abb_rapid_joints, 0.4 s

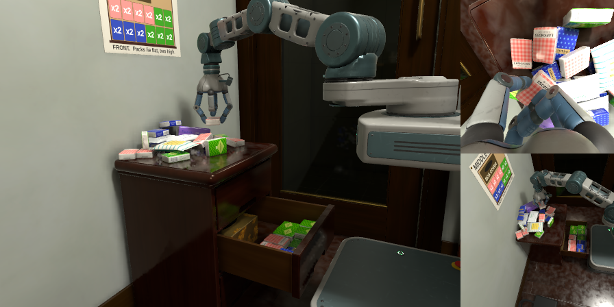R joints -31 51 61 44 2 73 -48, 706 -104 657, 2 -2 -100, 89 45 1, 38, tips 0 -28 158, -23 0 97, 0 29 158, 15 0 129. Torso joints 354. Base. Camera 45 853 793, 52 -83 -23, -85 -52 -4
MoveAbsJ [-30.8,50.9,61.1,44.4,1.8,73.2,-48.3], vmax, fine, tool0;
g_MoveTo 37.7;
Set_thumb [0.0,-27.8,158.3];
Set_index [-22.8,0.0,96.8];
Set_middle [0.0,28.9,158.2];
Set_ring [14.9,0.0,129.4];
Set_torso [353.7];
Set_base [0.0,0.0,0.0];

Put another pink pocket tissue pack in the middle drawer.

MoveAbsJ [-31.7,52.1,60.4,44.4,2.1,74.1,-49.0], vmax, fine, tool0;
g_MoveTo 23.3;
Set_thumb [0.0,-26.4,157.9];
Set_index [-23.6,0.0,98.1];
Set_middle [0.0,25.9,157.1];
Set_ring [17.4,0.0,126.8];
